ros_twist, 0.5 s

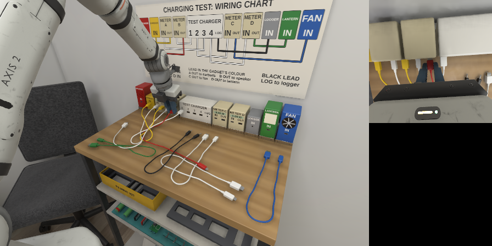R 607 -343 51, 22 -20 -96, -67 -74 0, 16. Base. Camera -108 -260 398, 85 -16 -50, -21 -98 -5

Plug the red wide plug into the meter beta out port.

twist: {linear: {x: 0.012, y: -0.012, z: 0.001}, angular: {x: 0.00, y: 0.00, z: 0.00}}
gripper: {position: 0.000}
cmd_vel: {linear: {x: 0.000, y: 0.000}, angular: {z: 0.000}}
